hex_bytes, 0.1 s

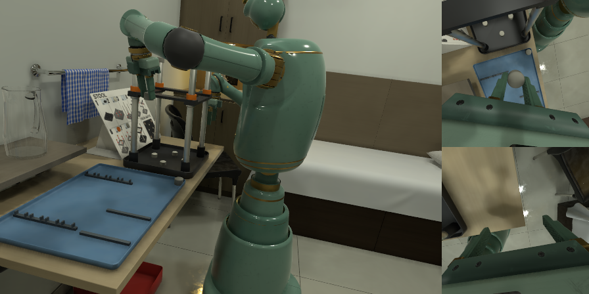R -12 332 1549, 0 100 0, 19 0 98, 110. L -223 145 968, 16 97 20, 76 1 -65, 31. Base. Camera 1231, 3 29 96, 99 -11 0

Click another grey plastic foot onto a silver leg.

80080080080080080000087B769715837808724FFF800800800
